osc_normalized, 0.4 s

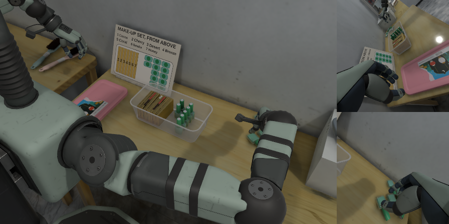R 510 -377 104, 6 31 -95, 99 13 11, 12, tips 13 22 104, 13 57 106, 6 37 62, -8 34 55. L 399 281 174, 1 0 -100, -47 88 -1, 23, tips 12 -22 104, 18 -57 105, 4 -57 106, -11 -57 102. Base. Camera -146 -520 795, 57 41 -71, 57 -82 -1

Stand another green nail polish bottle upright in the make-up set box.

[0.094, -0.233, -0.254, 0.124, 0.105, -0.761, 0.71, 0.000, 0.000, 0.000, 0.000, 0.000, 0.000, 0.000, 0.000, 0.000, 0.000, 0.000, 0.000, 0.000, 0.000, 0.000, 0.000, 0.000, 0.000, 0.43, 0.000, 0.000, 0.000, 0.000, 0.000, 0.000, 0.000, 0.000, 0.000, 0.000, 0.000, 0.000, 0.000, 0.000, 0.000]
